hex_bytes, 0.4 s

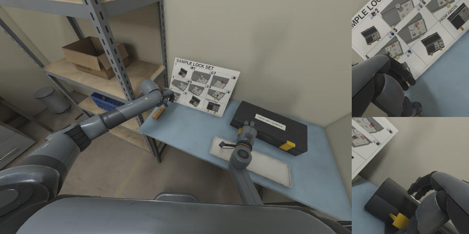R 385 575 349, 40 72 57, 42 -70 59, 76, tips 17 1 124, 28 93 125, 6 93 125, -13 40 66. L -45 545 540, 4 100 7, -57 8 -82, 34, tips 17 -22 123, 26 -72 125, 6 -72 124, -15 -72 121. Base. Camera 645, 0 79 61, 100 0 0

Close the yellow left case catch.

7DC8998928CA7F281A363800800800800800800800800800800800800800800800800800800A61800800800800800800800800800800800800800800800
